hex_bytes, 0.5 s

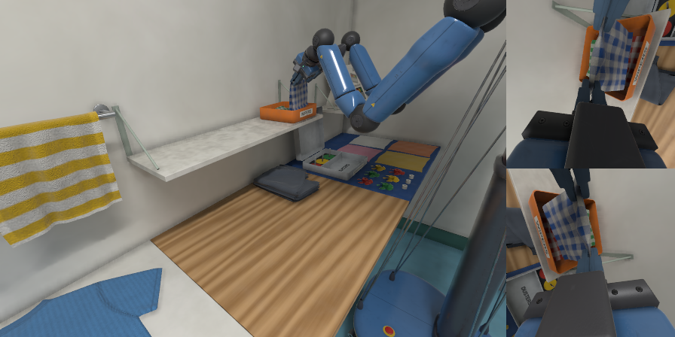R 255 88 1195, -72 64 26, -49 -74 45, 4. L 180 88 1113, -33 64 69, 50 74 -45, 9. Base. Camera 1408, -3 41 91, 100 6 0

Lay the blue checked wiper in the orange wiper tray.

7527ADA2D9947F786FF4975B85AA2A67180378BEC4800800800
